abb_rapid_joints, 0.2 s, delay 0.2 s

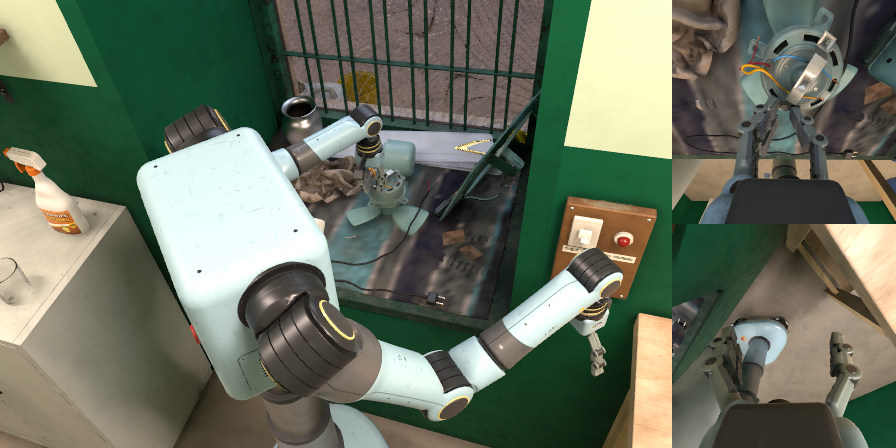R joints 30 0 86 0 -115 0, 516 -241 248, 0 0 -100, 0 -100 0, 104. L joints 15 30 78 29 -93 38, 441 459 135, 1 0 -100, 69 -72 0, 16. Torso joints 553. Camera -49 -677 1342, 21 65 -73, 90 -43 -12
T_ROB_R: MoveAbsJ [29.7,0.0,86.1,0.0,-115.2,0.0], vmax, fine, tool0;
T_ROB_R: g_MoveTo 104.0;
T_ROB_L: MoveAbsJ [14.6,29.6,77.7,28.8,-92.8,37.6], vmax, fine, tool0;
T_ROB_L: g_MoveTo 16.0;
Set_torso [552.5];

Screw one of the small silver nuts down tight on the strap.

T_ROB_L: MoveAbsJ [15.1,29.1,77.2,28.2,-92.9,57.6], vmax, fine, tool0;
